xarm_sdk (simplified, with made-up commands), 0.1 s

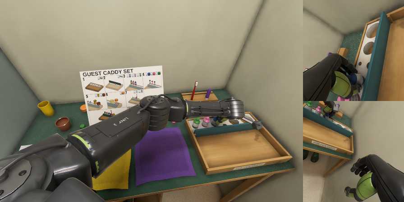R 386 -382 195, -1 -2 -100, 97 24 -1, 42, tips 15 18 124, 21 75 125, 4 75 125, -12 76 122, -28 78 109. L 650 -28 72, 6 20 -98, -100 8 -5, 27, tips 16 -24 124, 21 -65 126, 4 -67 125, -12 -60 122, -28 -62 109. Base. Head 30 42. Camera 95 39 609, 64 37 -67, 50 -87 0
right.set_servo_cartesian([385.9, -381.6, 195.1, -179.4, 1.2, 103.7])
right.set_gripper_position(373)
right.move_thumb(15.2, 18.1, 124.2)
right.move_index(21.2, 75.2, 125.3)
right.move_middle(4.1, 75.3, 125.4)
right.move_ring(-12.4, 75.9, 121.5)
right.move_little(-27.6, 77.8, 109.4)
left.set_servo_cartesian([649.8, -28.0, 71.8, -177.2, 12.0, -93.9])
left.set_gripper_position(243)
left.move_thumb(15.7, -23.6, 124.4)
left.move_index(21.0, -65.3, 126.0)
left.move_middle(4.1, -66.9, 125.1)
left.move_ring(-12.3, -60.2, 121.7)
left.move_little(-27.8, -61.7, 109.5)
base.move(0.0, 0.0, 0.0)
head.move(29.9, 42.1)

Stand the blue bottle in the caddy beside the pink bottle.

right.set_servo_cartesian([386.1, -381.6, 195.0, -179.4, 1.2, 103.7])
right.set_gripper_position(374)
right.move_thumb(15.4, 17.5, 124.2)
right.move_index(21.2, 75.2, 125.2)
right.move_middle(4.1, 75.8, 125.4)
right.move_ring(-12.3, 75.7, 121.5)
right.move_little(-27.7, 78.4, 109.4)
left.set_servo_cartesian([649.8, -27.9, 71.2, -177.3, 12.1, -93.9])
left.set_gripper_position(335)
left.move_thumb(15.7, -18.6, 124.4)
left.move_index(21.0, -75.3, 126.0)
left.move_middle(4.1, -73.9, 125.1)
left.move_ring(-12.3, -69.2, 121.7)
left.move_little(-27.8, -70.7, 109.5)
base.move(-0.1, 0.0, 0.0)
head.move(29.7, 42.1)
